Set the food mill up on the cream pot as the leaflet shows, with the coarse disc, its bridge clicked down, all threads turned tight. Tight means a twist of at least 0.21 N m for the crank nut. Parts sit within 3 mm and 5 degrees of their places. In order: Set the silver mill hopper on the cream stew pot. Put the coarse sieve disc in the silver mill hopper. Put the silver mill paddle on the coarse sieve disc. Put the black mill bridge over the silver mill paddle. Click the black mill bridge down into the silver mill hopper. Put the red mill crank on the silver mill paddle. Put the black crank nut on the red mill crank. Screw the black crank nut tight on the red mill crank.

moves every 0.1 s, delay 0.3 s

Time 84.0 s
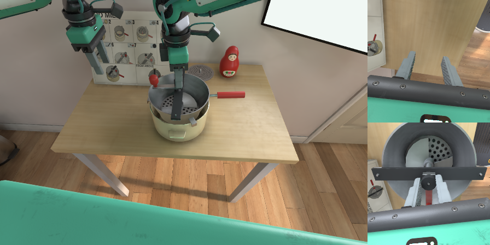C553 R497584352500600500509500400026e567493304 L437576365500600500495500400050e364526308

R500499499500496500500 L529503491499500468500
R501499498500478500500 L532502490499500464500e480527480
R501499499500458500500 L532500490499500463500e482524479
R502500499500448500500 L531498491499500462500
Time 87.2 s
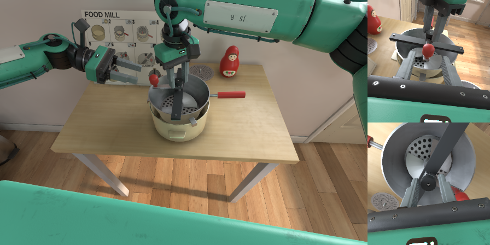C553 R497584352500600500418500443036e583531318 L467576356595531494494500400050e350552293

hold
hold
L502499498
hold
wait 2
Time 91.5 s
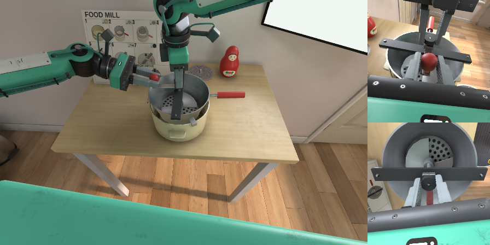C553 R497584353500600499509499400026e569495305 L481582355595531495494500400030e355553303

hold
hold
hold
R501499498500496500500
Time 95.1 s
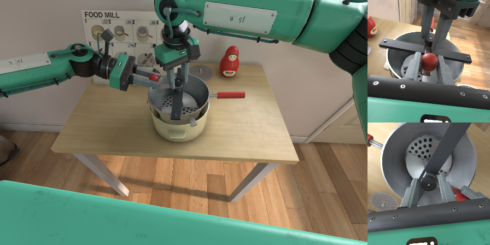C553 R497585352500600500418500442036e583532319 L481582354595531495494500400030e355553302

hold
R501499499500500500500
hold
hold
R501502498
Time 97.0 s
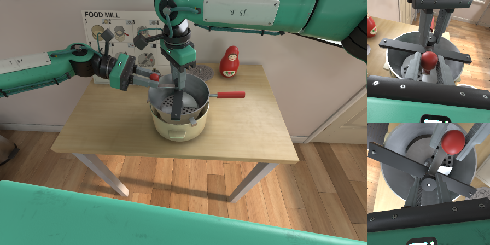C553 R497585353500600500458500591026e582524317 L481582355595531495494500400030e355553303

R501505499501556500500e496489497
R501504499501556500500e495489497
R501504499501556500500e495489496
R501504499501556500500e494488496
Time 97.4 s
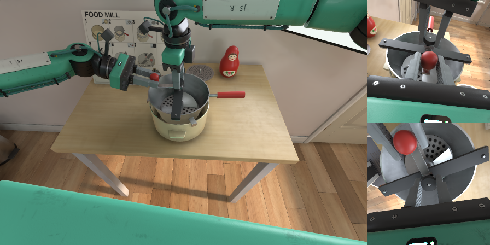C553 R497585353500600500538500593026e581519316 L481581355595531495494500400030e355553303

R501504499501556500500e493487496
R501504499501557500500
R501504499501557500500
R501504499501557500500
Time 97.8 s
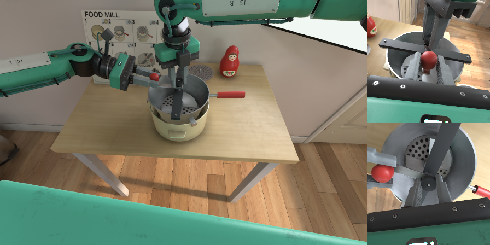C553 R497585353500600500593500536026e579513313 L481581355595531495494500400030e355553302

R500504500501556500500
R500504500501557500500
R501503500501558500500e486483492
R501503500501557501500
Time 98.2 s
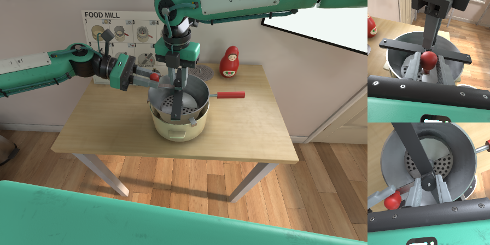C553 R497585353500600500590500457026e577506311 L481582355595531495495500400030e355553303

R501503500501554501500
R501503500501535500500
hold
R501503500501504500500
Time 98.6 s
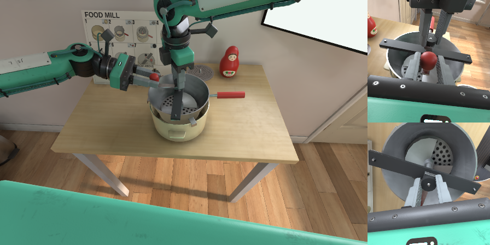C553 R497585352500600500531500405026e572499307 L481582355595531495495500400030e355553303

hold
hold
R500501500 L501499498500500500520
R500499500 L499498498
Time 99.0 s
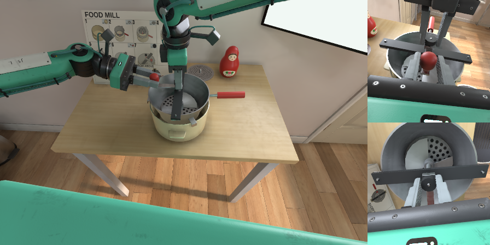C553 R497585352500600500501500400026e570496306 L481582355595531495495500400030e355553303

L493495499
L485490499
R501499499 L475484499
Re500502501 L468481500e488493479
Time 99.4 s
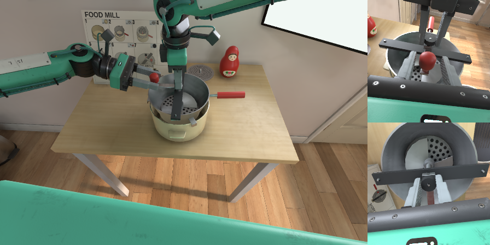C553 R497585352500600500500500400026e570496306 L481582354595531495495500400050e355553302

L466480501
R501499499500497500500 L469481500
R501499499500482500500 L477486499
R501499499500467500500 L486491499
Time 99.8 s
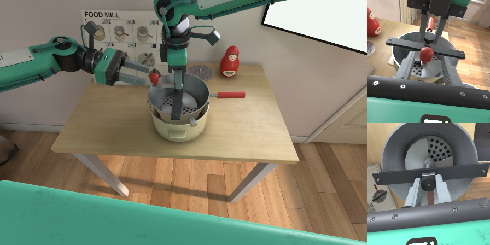C553 R497585352500600500500500400026e570496305 L471576355595531495495500400050e351552295

R501499499500459500500 L494495500
R501499499500457500500
R501499499500457500500
R500499499500458499500 L501499498
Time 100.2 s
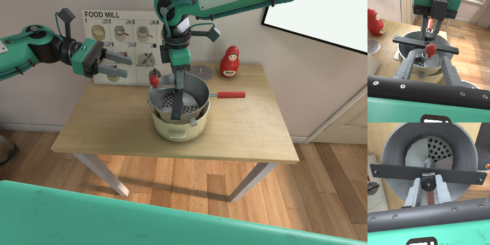C553 R497585352500600500525500403026e572498307 L460570356595531495495500400050e347551288

R500499499499458499500
R501500498499458500500e504512506
R501500499500458500500
R501500498500457500500
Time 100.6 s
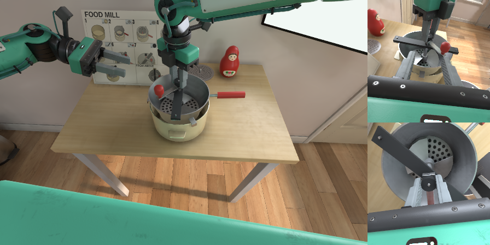C553 R497585353500600500578500437026e576504310 L460570356595531495495500400050e347551288

R501500498499457500500
R501500498499457500500
R501500499500458500500
R501500499500458499500
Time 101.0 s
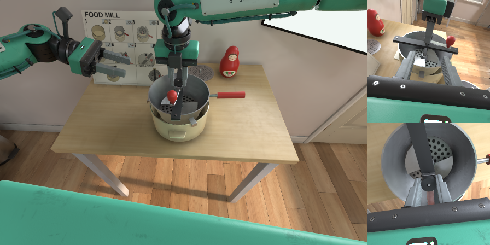C553 R497585353500600501600500494026e578509312 L460570356595531495495500400050e347551288

R501500498499458499500
R501500498499457499500
R501500499499458500500e501510503
R501500499500457500500
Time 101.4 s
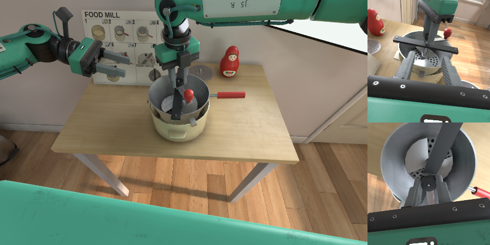C553 R497585353500600500579500561026e581516315 L460570356595531495495500400050e347551288

R501500499500457500500
R501500498500460500500
R501500499500475500500
hold
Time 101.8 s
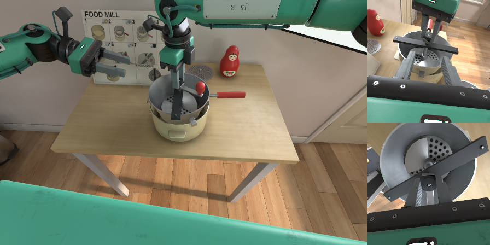C553 R497584353500600500536500593026e582519315 L460569356595531495495500400050e347551288

hold
hold
R503500498
R504500497
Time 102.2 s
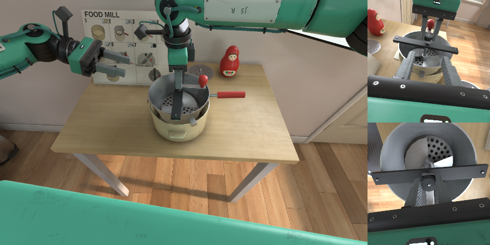C553 R497585352500600500498500600026e582522316 L460569356595531495495500400050e347551288

R504500497
R503500497500500499500
R503500498
hold
